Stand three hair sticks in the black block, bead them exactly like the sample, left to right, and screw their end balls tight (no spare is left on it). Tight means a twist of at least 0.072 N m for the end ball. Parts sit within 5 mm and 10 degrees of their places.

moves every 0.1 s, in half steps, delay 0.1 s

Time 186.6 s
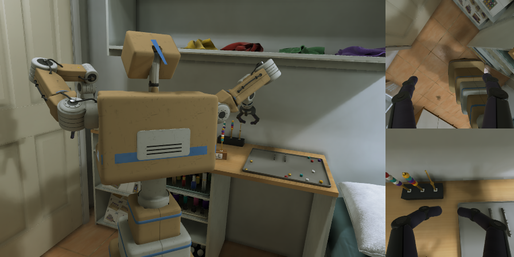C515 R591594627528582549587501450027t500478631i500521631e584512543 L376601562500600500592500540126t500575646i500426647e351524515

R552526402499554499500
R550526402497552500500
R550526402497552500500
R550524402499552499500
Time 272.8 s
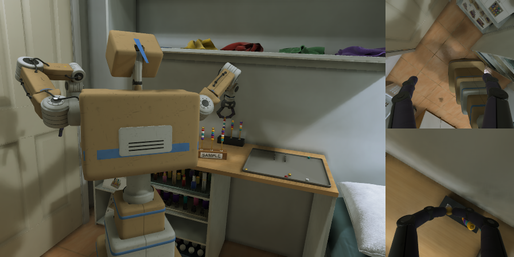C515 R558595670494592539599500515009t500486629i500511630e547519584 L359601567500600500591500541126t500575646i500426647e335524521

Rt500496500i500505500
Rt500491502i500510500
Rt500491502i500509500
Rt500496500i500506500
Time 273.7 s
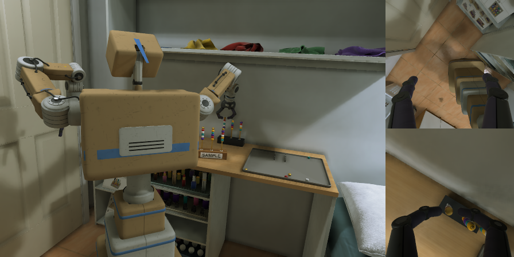C515 R558595669494592539599500515027t500478630i500522631e547519584 L359601567500600500591500541126t500575646i500426647e335524520

R508466476501506499500
R525472443501516499500
R540482416503530497500
R548490401502542496500
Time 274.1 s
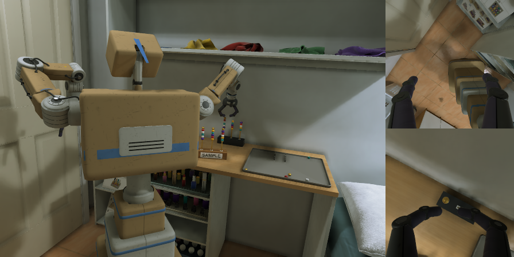C515 R563590660499591541600499503027t500478630i500522631e552512574 L359601567500600500591500541126t500575646i500426647e335524520

R548502398502548496500
R548512398503552495500
R548518401502548496500
R550522399502540496500
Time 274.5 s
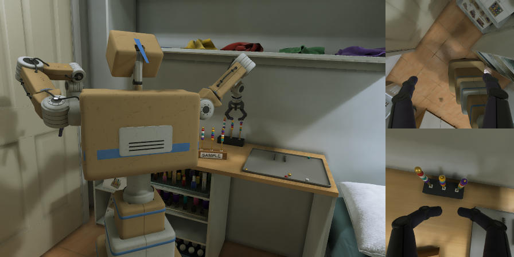C515 R574592640516590541595497469027t500478630i500522631e559507558 L359601567500600500591500541126t500575646i500426647e335524520

R550524399502536496500
R550526399502536496500
R550526399502540496500
R547526399502542496500e514504455
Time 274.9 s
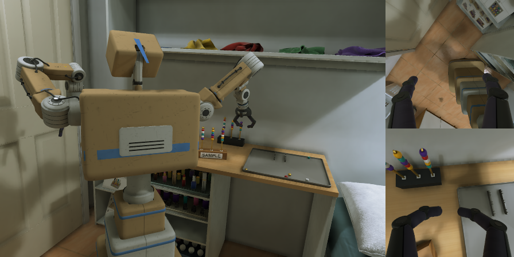C515 R585598619529589536583496444027t500478630i500522631e564507545 L359601567500600500591500541126t500575646i500426647e335524520

R548524401502542496500e521516452
R550524399502542496500e521518454
R548524401502542496500
R547526399502542496500
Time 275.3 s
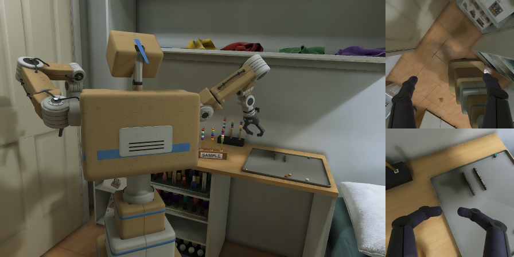C515 R596604598541587528562496422027t500478630i500522631e568510535 L359601567500600500591500541126t500575646i500426647e335524521

R548524401502542496500
R548524401502542496500
R548524401503542497500
R550526399504542496500
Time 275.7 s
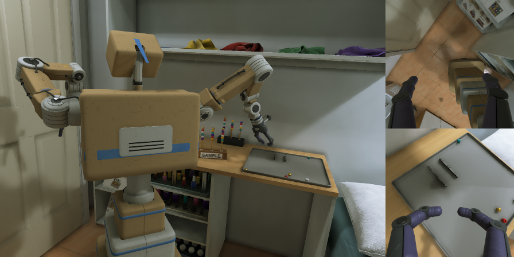C515 R606610577549586516536496407027t500478630i500522631e569510528 L359601567500600500591500541126t500575646i500426647e335524521

R551526398503542495500
R548524401502540496500
R547526402502540496500e506510489
R547528402502538496500
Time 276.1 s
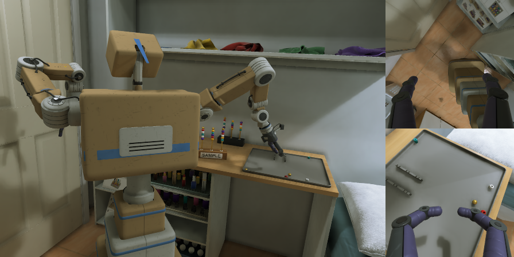C515 R617616556555584502506498400027t500478630i500522631e570513522 L359601567500600500591500541126t500575646i500426647e335524521

R542534415502534496500
R532542434503528497500
R519542459501520499500
R507530481
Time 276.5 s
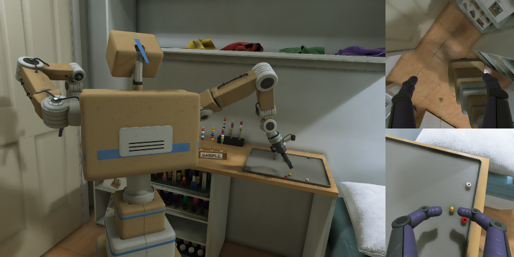C515 R625625542555583492486500401027t500478630i500522631e573519521 L359601567500600500591500541126t500575646i500426647e335524521

R500516494
hold
R499500499
hold
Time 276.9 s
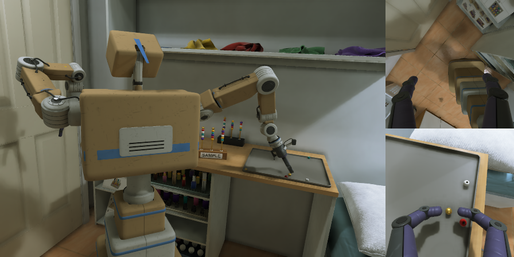C515 R625628541555583491485500401027t500478630i500522631e575521522 L359601567500600500591500541126t500575646i500426647e335524521

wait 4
R499498499
hold
hold
hold
R500502500
R500508500
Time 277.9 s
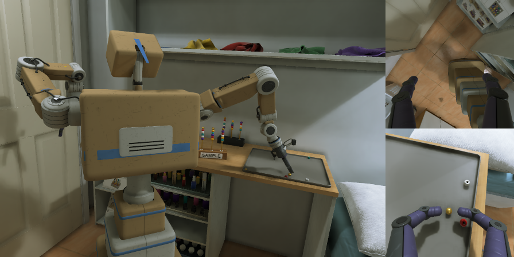C515 R625628541555583491485500401027t500478630i500522631e575521523 L359601567500600500591500541126t500575646i500426647e335524521

R500514500
R500518500
R499518499
R499514499
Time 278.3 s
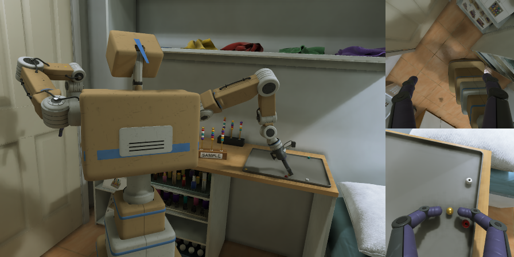C515 R625632542555583491485500401027t500478630i500522631e577524524 L359601567500600500591500541126t500575646i500426647e335524521

R500508497
hold
hold
Rt500505500i500495500
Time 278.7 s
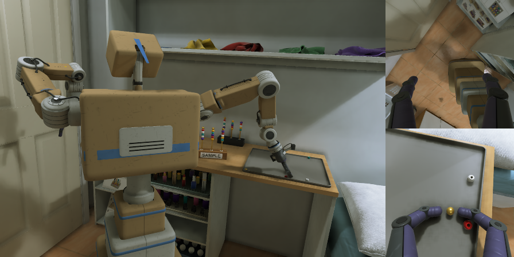C515 R625634542555583491485500401027t500478630i500522631e577525525 L359601567500600500591500541126t500575646i500426647e335524521

hold
Ri500495500
Rt500503500i500495500
Ri500495500
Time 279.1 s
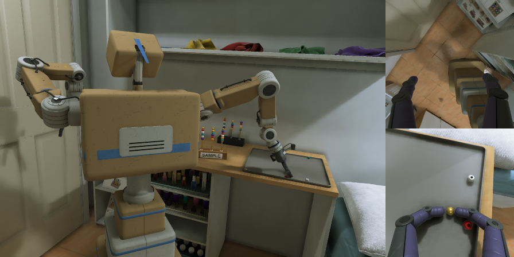C515 R625634542555583491485500401016t500483630i500516631e577525525 L359601567500600500591500541126t500575646i500426647e335524521

Rt500503500i500495500
Rt500503500i500495500
Rt500499500i500499500
Rt500500499i500497498
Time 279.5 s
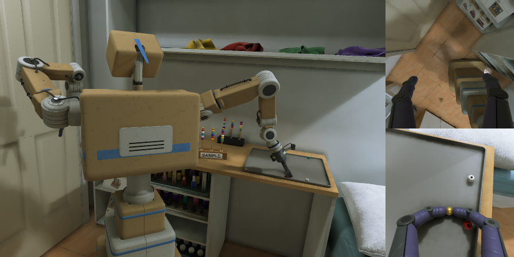C515 R625634542555583491485500401011t500485631i500513631e577525525 L359601567500600500591500541126t500575646i500426647e335524521

Rt500503497i500494496
Rt500505497i500492495
Ri500494497
Rt500505498i500493497
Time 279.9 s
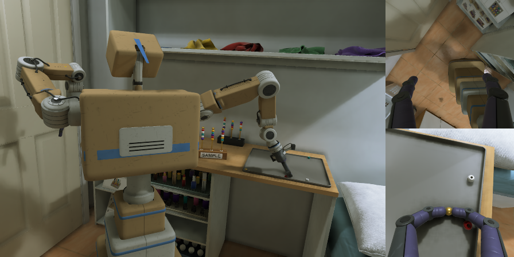C515 R625634542555583491485500401009t500485629i500511630e577525525 L359601567500600500591500541126t500575646i500426647e335524521

hold
hold
R497496497
R497492497
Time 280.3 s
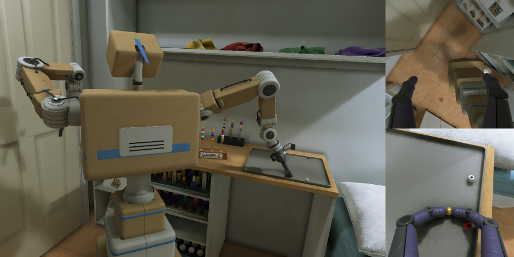C515 R625634542555583491485500401009t500486629i500511630e577525525 L359601567500600500591500541126t500575646i500426647e335524521

R500486497
R500480497
R499474499e492488491
R496468504e491484490
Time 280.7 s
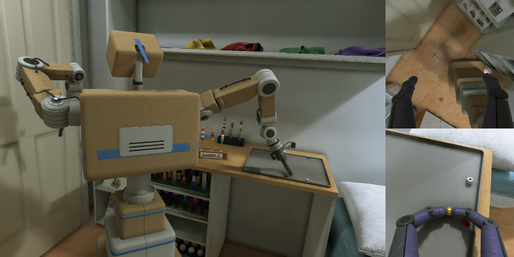C515 R625630542555583491485500401009t500486629i500511630e576523523 L359601567500600500591500541126t500575646i500426647e335524521

R487458528500488500500
R477450553500476500500
R466454573501466499500
R460460584501462499500
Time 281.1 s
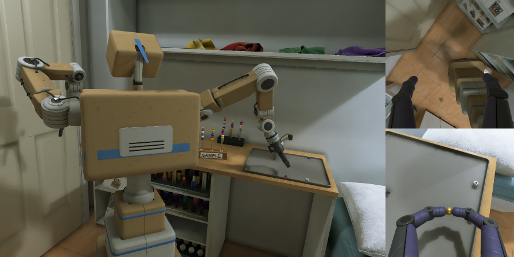C515 R620621552556583500500500400009t500486629i500511630e572517523 L359601567500600500591500541126t500575646i500426647e335524521

R458464588500460500500
R461464588500460500500
R459464590501458501500e494490505
R458464591501458501500
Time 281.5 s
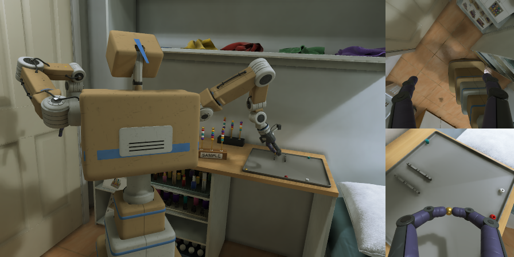C515 R612614572554583516529499404009t500486629i500511630e570513526 L359601567500600500591500541126t500575646i500426647e335524521

R458464591503458500500
R458464588503458500500
R457462590500458500500
R459464590500460500500
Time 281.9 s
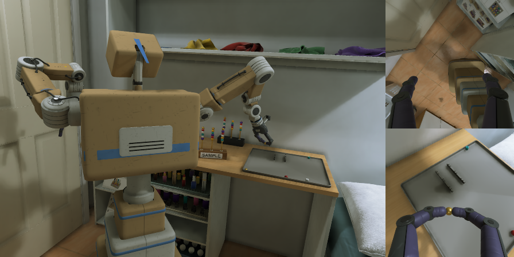C515 R603607591547583531556499417009t500486629i500511630e569511529 L359601567500600500591500541126t500575646i500426647e335524521

R459464590503460500500
R459462590503458500500
R460462587501458501500
R458464588501460501500
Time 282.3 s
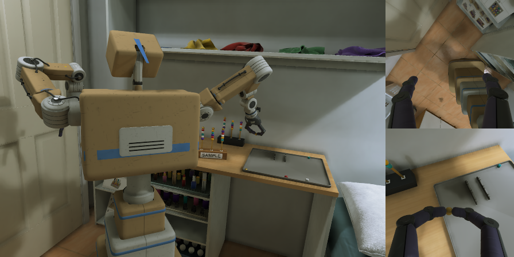C515 R594600611535583544578500438009t500486629i500511630e569511534 L359601567500600500591500541126t500575646i500426647e335524521

R458464588503462500500
R460464587501464499500
R458464588500466500500
R458464588501464501500
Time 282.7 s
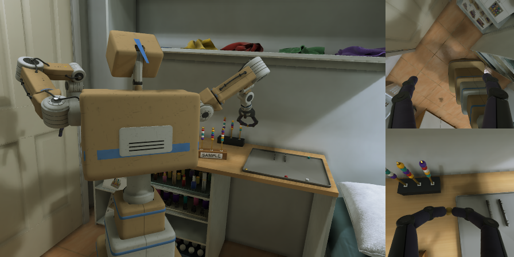C515 R585594630523583551592500460009t500486629i500511630e568512544 L359601567500600500591500541126t500575646i500426647e335524520

R460468587503454500500
R463476581503446500500
R461482583503452500500
R464486577503466500500
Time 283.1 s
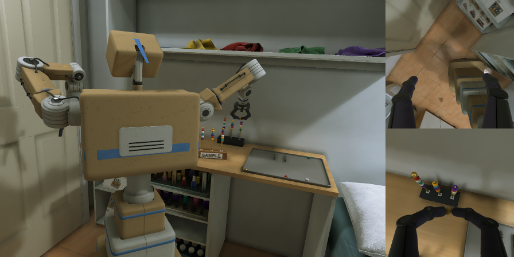C515 R576589649504583556600500493009t500486629i500511630e567515555 L359601567500600500591500541126t500575646i500426647e335524520

R471490558503478500500
R482492534503488500500
R492496515t500505498i500492496
R497502503
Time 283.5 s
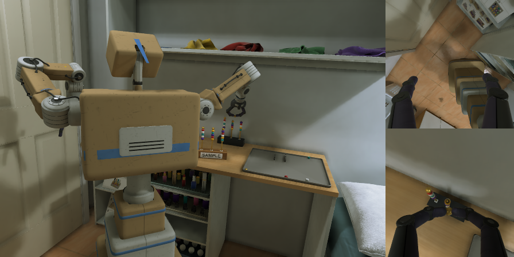C515 R572588659498582557600500504009t500486629i500511630e565517563 L359601567500600500591500541126t500575646i500426647e335524520

R497504500
R499502499500500500500
R499500496
hold
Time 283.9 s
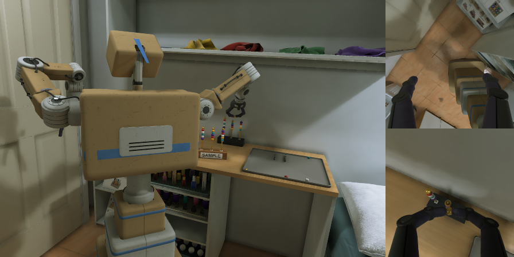C515 R571589659497582557600500504009t500486630i500511630e565517563 L359601567500600500591500541126t500575646i500426647e335524520

hold
R500496497
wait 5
R499496496
hold
hold
R499494496
hold
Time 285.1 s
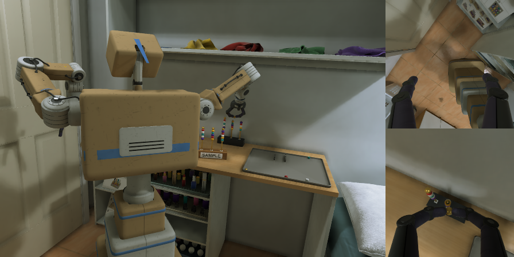C515 R572590659497582557600500504009t500486630i500511630e565517563 L359601567500600500591500541126t500575646i500426647e335524520

R497496500
R495498507
R495500512
R495502518
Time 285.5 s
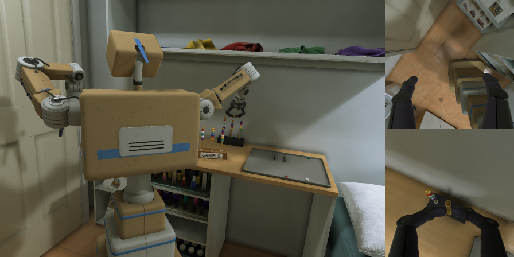C515 R571590660497582557600500504009t500486630i500511630e564518565 L359601567500600500591500541126t500575646i500426647e335524520

R496504517
R497508511
R498508504
R497508500
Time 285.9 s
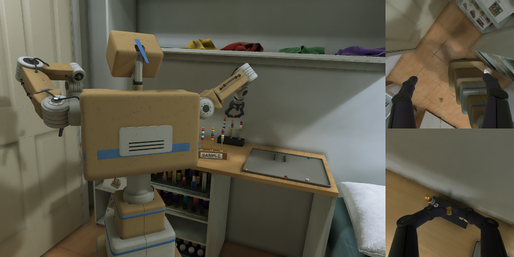C515 R570592664497583556600500504009t500486630i500511630e563519568 L359601567500600500591500541126t500575646i500426647e335524520

R497510497
R497510497
R500508497
hold
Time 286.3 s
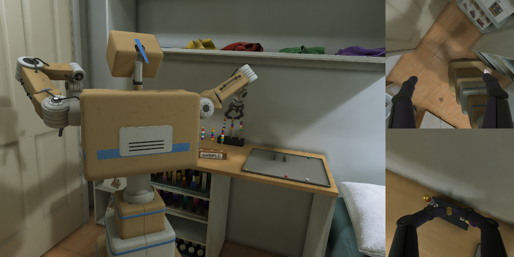C515 R570594664497582557600500504009t500486630i500511630e563521569 L359601567500600500591500541126t500575646i500426647e335524520

R499500496
hold
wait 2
Rt500502499i500496498
Rt500501500i500499500
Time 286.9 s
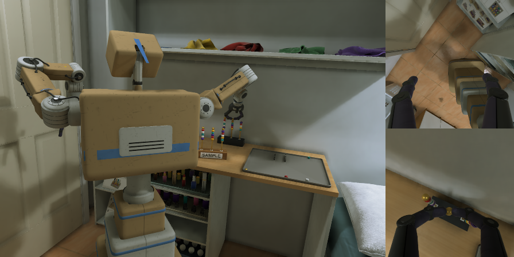C515 R570595664497582557600500504009t500486630i500512631e563521569 L359601567500600500591500541126t500575646i500426647e335524520

Rt500498500i500502500
Rt500496500i500504500
Rt500491501i500509500
Rt500492500i500510500
Rt500496500i500506500
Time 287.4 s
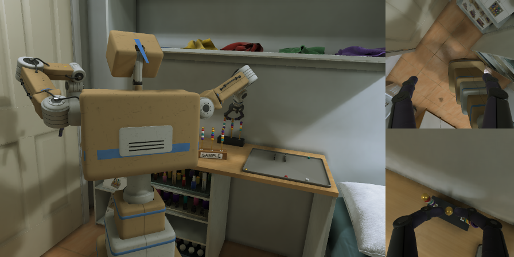C515 R570595664497582557600500504025t500478630i500519631e564521569 L359601567500600500591500541126t500575646i500426647e335524520

Rt500500499i500502500
Rt500501500
Rt500501500
R500488497
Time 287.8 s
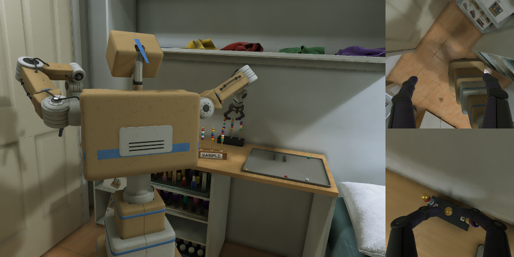C515 R570595664497582557600500504027t500478630i500521631e564521569 L359601567500600500591500541126t500575646i500426647e335524520

R499474496
R498466477500512500500
R499468445500536500500
R501480414499556501500
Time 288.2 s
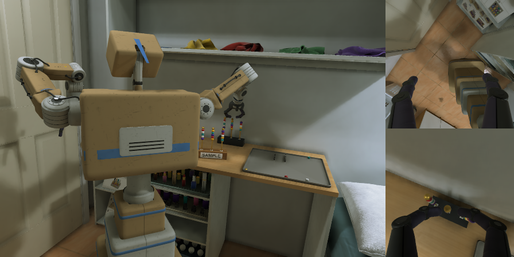C515 R571590659504582557600500493027t500478630i500521631e564517564 L359601567500600500591500541126t500575646i500426647e335524520

R500496395499568501500
R501510390499574501500
R501518392499574501500
R501524392499574501500
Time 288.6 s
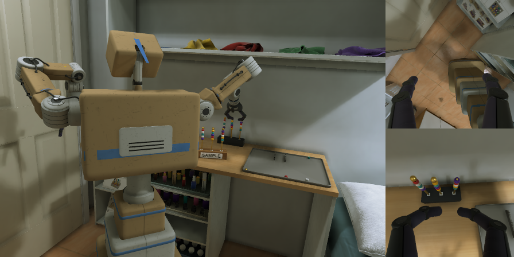C515 R571592637529583548584502445027t500478630i500521631e563510555 L359601567500600500591500541126t500575646i500426647e335524520

R501528392499572501500
R502530391497572503500
R501532390497574503500
R501532392497576503500
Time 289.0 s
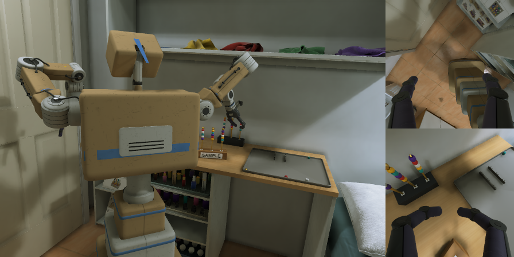C515 R572598614548583527545503411027t500478630i500521631e558506558 L359601567500600500591500541126t500575646i500426647e335524521

R501532392497574503500
R501532390497576503500
R501532390497576503500
R501532390496576501500
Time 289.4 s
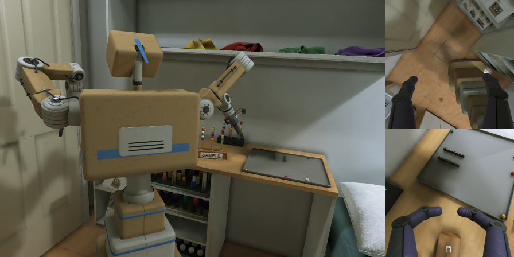C515 R573606592553585499493503400027t500478630i500521631e556507563 L359601567500600500591500541126t500575646i500426647e335524521

R501532392496574501500
R501534390497576503500
R501532392497574503500e520514490
R501534392497572503500e521512484
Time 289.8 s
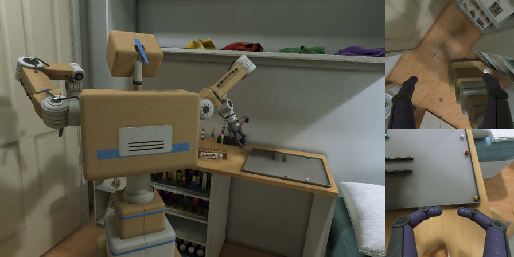C515 R573613569544585472444502417027t500478630i500521631e560511562 L359601567500600500591500541126t500575646i500426647e335524520

R501538392499570501500
R500540409499560501500t500501500i500498499
R499542439499544501500t500503499i500495498
R499538466499528501500t500501500i500498500
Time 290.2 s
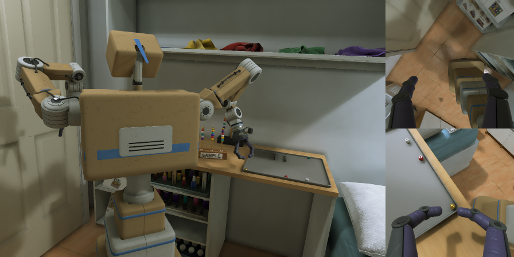C515 R573622551527585455414500448024t500479630i500520630e566515558 L359601567500600500591500541126t500575646i500426647e335524520

R499528484t500502499i500496499
R499514496t500500501i500500501
R499504499t500502500i500496499
R499500499t500500501i500502501
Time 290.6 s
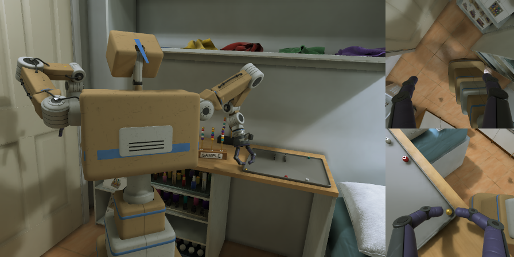C515 R573626549525585453412500453020t500481630i500517630e568519559 L359601567500600500591500541126t500575646i500426647e335524521

Ri500502501
hold
R500498497
hold
R499500499498500504500t500502499i500498499
R500502500494500514500t500503499i500496498
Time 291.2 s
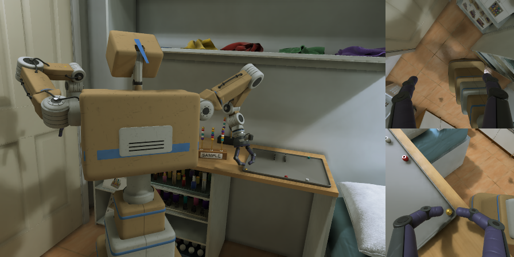C515 R573627549524585453412499453022t500481630i500519631e568519559 L359601567500600500591500541126t500575646i500426647e335524521

R501506501490500522500t500501499i500498499
R503510500489500526500t500502499i500497499
R501514499487500525500t500499501i500501501
R500514497489500518500t500501500i500498500
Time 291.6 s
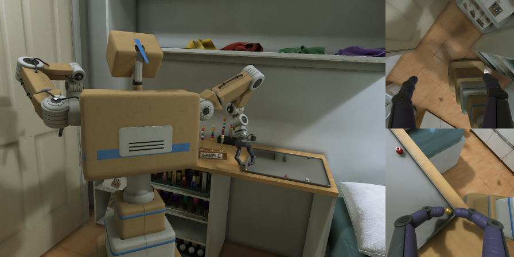C515 R573629549511584447413482453016t500483629i500516629e570523560 L359601567500600500591500541126t500575646i500426647e335524520

R499512499494500511500t500500501i500501501
R499510499
R500508497
hold
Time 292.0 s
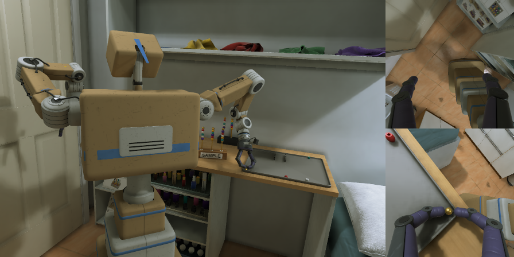C515 R573632549505582443415473455016t500483630i500516630e571526562 L359601567500600500591500541126t500575646i500426647e335524520

R500500497
R499498499
Rt500505500i500496500
hold
Ri500495500
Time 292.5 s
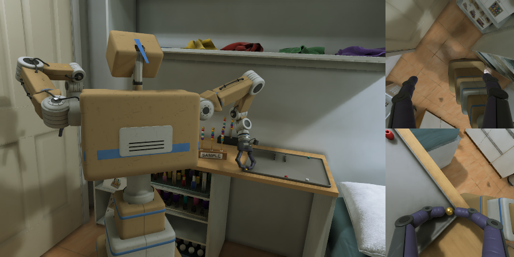C515 R573633549505582443415474454013t500486630i500515630e571527562 L359601567500600500591500541126t500575646i500426647e335524520

Rt500503500i500495500
Rt500499499i500499499
Rt500501498i500496497
hold
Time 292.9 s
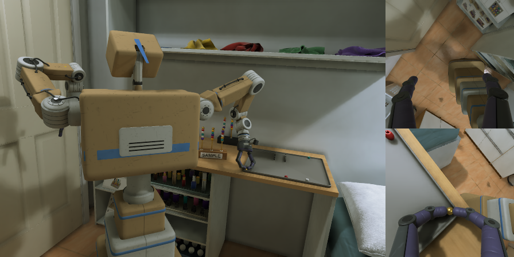C515 R573632549505582443415474454009t500487630i500513631e571527562 L359601567500600500591500541126t500575646i500426647e335524520

Rt500503499i500496499
hold
hold
Ri500496498
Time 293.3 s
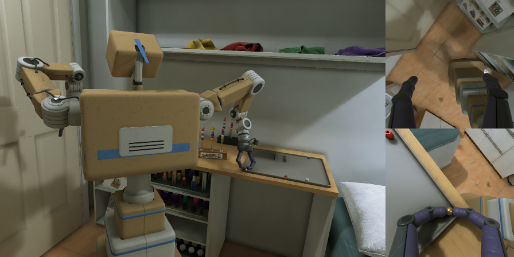C515 R573632549505582443415474454009t500487630i500512631e571526562 L359601567500600500591500541126t500575646i500426647e335524520

hold
hold
R500500497
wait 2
R506498500
R511498503
R518498508
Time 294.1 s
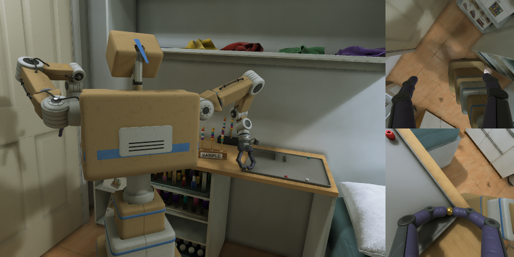C515 R574632550505582443415474454009t500487630i500513630e571527562 L359601567500600500591500541126t500575646i500426647e335524521

R523498511
R525498510
R522498510
R515498505
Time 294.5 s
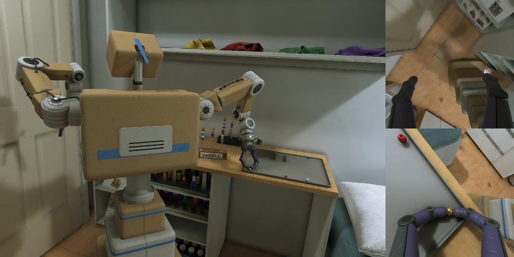C515 R579632553505582443415474454009t500487630i500513630e571528563 L359601567500600500591500541126t500575646i500426647e335524520

R507498502t500502499i500497498
R503498500t500501500i500499500
Rt500499500i500501500
Rt500496500i500503500
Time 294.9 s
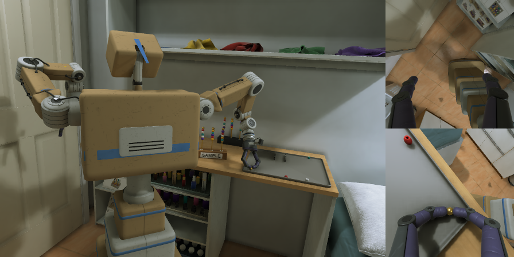C515 R580633553505582443415474454009t500487630i500513631e571528564 L359601567500600500591500541126t500575646i500426647e335524520

Rt500494500i500505500
Rt500495500i500505500
Rt500497500
hold
